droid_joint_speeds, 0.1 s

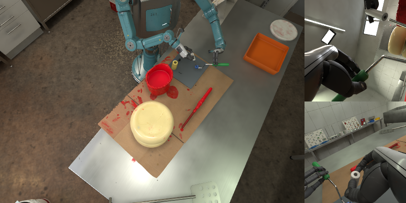R joints 38 3 -52 107 2 -63 98, 493 127 185, 21 83 -51, 97 -24 1, 7, tips 18 31 107, 18 61 109, 6 45 63. L joints 24 44 -29 73 0 45 23, 582 280 135, 87 -41 -26, -1 52 -85, 16, tips 16 -28 124, 22 -59 125, 5 -60 125. Torso joints 368. Base. Camera 1071 -425 1160, -33 15 -93, 34 94 4

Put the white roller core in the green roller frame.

[-0.05, 0.00, -0.01, -0.05, -0.07, 0.12, 0.01, 1.00, 0.000, 0.000, 0.000, 0.000, 0.000, 0.000, 0.000, 0.000, 0.000, 0.00, 0.00, 0.00, 0.00, 0.00, 0.00, 0.00, 0.99, 0.000, 0.000, 0.000, 0.000, 0.000, 0.000, 0.000, 0.000, 0.000, 0.000, 0.000, 0.000, 0.00]
